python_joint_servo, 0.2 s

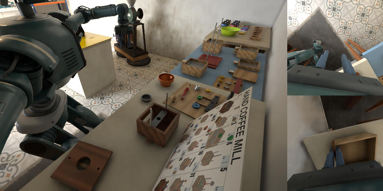R joints 67 87 -83 56 -82 76 104, 317 -710 38, -1 0 -100, -69 72 1, 7. L joints 108 83 -98 116 97 -98 -61, 364 386 180, -1 0 -100, 100 -9 -1, 42. Torso joints 353. Base. Camera 302 -607 512, 14 77 -62, 98 -19 -2
right.servo_j([1.164, 1.524, -1.449, 0.982, -1.431, 1.332, 1.815])
right.gripper.move(0.007)
left.servo_j([1.889, 1.443, -1.712, 2.024, 1.691, -1.715, -1.073])
left.gripper.move(0.042)
torso.move(0.353)
base.move(0.000, 0.000, 0.000)

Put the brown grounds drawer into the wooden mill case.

right.servo_j([1.186, 1.550, -1.425, 1.020, -1.455, 1.372, 1.833])
right.gripper.move(0.000)
